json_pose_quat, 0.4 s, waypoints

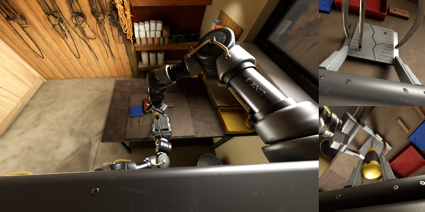R 474 -6 206, 0 -1 -100, 57 82 0, 32. L 457 -33 34, 82 1 -57, 1 -100 0, 101. Base. Head -2 55. Camera 119 -3 818, 57 -2 -82, -4 -100 0
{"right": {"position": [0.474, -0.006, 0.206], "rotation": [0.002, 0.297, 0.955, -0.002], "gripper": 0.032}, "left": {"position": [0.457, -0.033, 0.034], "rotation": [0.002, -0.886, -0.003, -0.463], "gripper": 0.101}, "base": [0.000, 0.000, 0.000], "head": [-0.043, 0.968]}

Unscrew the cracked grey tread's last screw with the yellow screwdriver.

{"right": {"position": [0.475, -0.008, 0.205], "rotation": [-0.003, 0.293, 0.956, 0.001], "gripper": 0.000}, "left": {"position": [0.458, -0.034, 0.034], "rotation": [0.002, -0.886, -0.002, -0.463], "gripper": 0.091}}
